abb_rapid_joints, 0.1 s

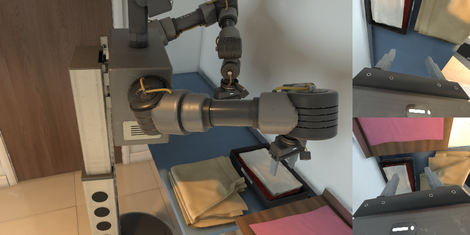R joints 111 35 -119 112 -67 6 58, 512 -257 242, 8 2 -100, -96 -27 -8, 68. L joints 113 8 -110 122 -67 6 124, 419 70 261, 8 1 -100, -98 -19 -9, 80. Torso joints 796. Base. Camera -6 -912 924, 17 81 -56, 98 -17 5
T_ROB_R: MoveAbsJ [110.9,35.2,-118.5,111.7,-66.6,5.7,58.5], vmax, fine, tool0;
T_ROB_R: g_MoveTo 68.4;
T_ROB_L: MoveAbsJ [112.6,7.6,-109.6,122.2,-67.1,6.4,124.0], vmax, fine, tool0;
T_ROB_L: g_MoveTo 79.7;
Set_torso [795.9];
Set_base [0.0,0.0,0.0];

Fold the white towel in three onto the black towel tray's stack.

Stop;
